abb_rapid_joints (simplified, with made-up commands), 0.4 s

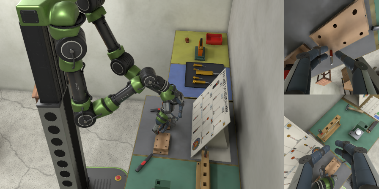R joints -14 -5 129 -7 -73 140, 522 -198 1173, 37 -44 -82, -77 -64 0, 11, tips 0 -12 146, 12 17 146, -12 14 146. L joints -27 21 56 38 -100 74, 440 -35 908, -16 7 -98, -70 -71 6, 18, tips 0 18 146, 12 -17 147, -12 -17 147. Torso joints 832. Base. Camera 424 -1361 2223, -4 78 -62, 100 4 -2
T_ROB_R: MoveAbsJ [-14.3,-4.7,128.6,-7.2,-73.1,140.0], v10, fine, tool0;
T_ROB_R: g_MoveTo 10.9;
T_ROB_R: Set_thumb [0.0,-12.5,145.7];
T_ROB_R: Set_index [11.5,16.9,146.4];
T_ROB_R: Set_middle [-11.5,14.2,146.2];
T_ROB_L: MoveAbsJ [-26.6,21.1,55.9,38.4,-99.6,73.7], v10, fine, tool0;
T_ROB_L: g_MoveTo 18.3;
T_ROB_L: Set_thumb [0.0,18.3,145.6];
T_ROB_L: Set_index [11.5,-17.0,146.7];
T_ROB_L: Set_middle [-11.5,-17.1,146.7];
Set_torso [831.6];
Set_base [0.0,0.0,0.0];

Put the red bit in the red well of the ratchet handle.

T_ROB_R: Set_thumb [0.0,-12.0,145.6];
T_ROB_R: Set_index [11.5,16.8,146.4];
T_ROB_L: g_MoveTo 10.5;
T_ROB_L: Set_thumb [0.0,11.7,145.6];
T_ROB_L: Set_index [11.5,-16.7,146.6];
T_ROB_L: Set_middle [-11.5,-11.6,146.7];
Set_base [0.1,-0.1,0.0];
